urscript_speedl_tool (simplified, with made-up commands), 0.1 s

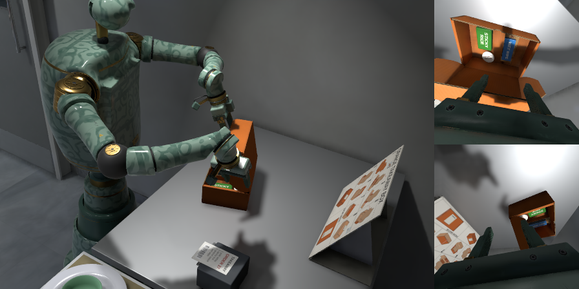R 110 782 1017, 29 89 36, -88 10 45, 60. L 90 763 1293, 37 92 -8, 20 0 98, 76. Base. Camera 980, 3 54 84, 100 -6 0

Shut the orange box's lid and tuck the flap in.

right: speedl(in_tool([-0.017, 0.144, 0.034, 0.69, -0.11, 0.89]), a=5)
right: rq_move(116)
left: speedl(in_tool([0.000, 0.000, 0.000, 0.00, 0.00, 0.00]), a=5)
left: rq_move(79)
set_base([0.000, 0.000, 0.00])
